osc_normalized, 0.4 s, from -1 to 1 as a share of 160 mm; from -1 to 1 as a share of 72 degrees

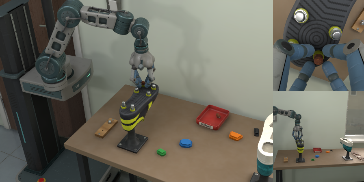R 541 -26 220, 0 0 -100, -91 40 0, 27, tips 0 -23 157, 23 0 157, 0 23 157, -23 0 157. Base. Camera 1162 -1353 1157, -37 74 -56, 91 41 -5

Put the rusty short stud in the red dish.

[0.003, -0.001, 0.000, 0.000, -0.001, -0.709, 0.67, 0.000, 0.000, 0.000, 0.000, 0.000, 0.000, 0.000, 0.000, 0.000, 0.000, 0.000, 0.000, 0.000, 0.000, 0.000]
